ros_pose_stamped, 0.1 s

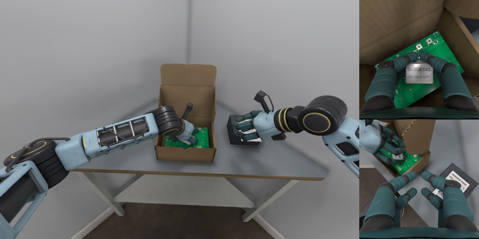R 496 -174 186, 46 48 -74, 72 -70 0, 8, tips 19 -12 131, 19 12 131, -19 12 131, -19 -12 131. L 547 -7 81, 49 -29 -82, -51 -86 0, 2, tips 19 8 131, 19 -10 130, -19 -35 131, -19 37 131. Base. Head 3 47. Camera 133 3 601, 68 4 -73, 5 -100 0
right_pose: {position: {x: 0.4962, y: -0.1736, z: 0.1862}, orientation: {x: -0.860, y: -0.363, z: -0.330, w: 0.141}}
right_gripper: {position: 0.0077}
right_thumb: {thumb_x: 0.0186, thumb_y: -0.0119, thumb_z: 0.1312}
right_index: {index_x: 0.0186, index_y: 0.0120, index_z: 0.1311}
right_middle: {middle_x: -0.0186, middle_y: 0.0116, middle_z: 0.1311}
right_ring: {ring_x: -0.0186, ring_y: -0.0119, ring_z: 0.1308}
left_pose: {position: {x: 0.5475, y: -0.0072, z: 0.0815}, orientation: {x: 0.921, y: -0.251, z: 0.289, w: 0.077}}
left_gripper: {position: 0.0021}
left_thumb: {thumb_x: 0.0186, thumb_y: 0.0083, thumb_z: 0.1310}
left_index: {index_x: 0.0186, index_y: -0.0100, index_z: 0.1305}
left_middle: {middle_x: -0.0186, middle_y: -0.0355, middle_z: 0.1312}
left_ring: {ring_x: -0.0186, ring_y: 0.0371, ring_z: 0.1311}
base: {forward: 0.0000, left: 0.0000, turn_left: 0.000}
head: {pan: 0.054, tilt: 0.819}

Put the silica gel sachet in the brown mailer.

right_pose: {position: {x: 0.4962, y: -0.1737, z: 0.1863}, orientation: {x: -0.860, y: -0.364, z: -0.330, w: 0.141}}
right_gripper: {position: 0.0083}
right_thumb: {thumb_x: 0.0186, thumb_y: -0.0126, thumb_z: 0.1310}
right_index: {index_x: 0.0186, index_y: 0.0122, index_z: 0.1312}
right_middle: {middle_x: -0.0186, middle_y: 0.0118, middle_z: 0.1312}
right_ring: {ring_x: -0.0186, ring_y: -0.0122, ring_z: 0.1309}
left_pose: {position: {x: 0.5475, y: -0.0064, z: 0.0811}, orientation: {x: 0.920, y: -0.251, z: 0.290, w: 0.077}}
left_gripper: {position: 0.0638}
left_thumb: {thumb_x: 0.0186, thumb_y: 0.0411, thumb_z: 0.1314}
left_index: {index_x: 0.0186, index_y: -0.0424, index_z: 0.1312}
left_middle: {middle_x: -0.0186, middle_y: -0.0421, middle_z: 0.1312}
left_ring: {ring_x: -0.0186, ring_y: 0.0422, ring_z: 0.1311}
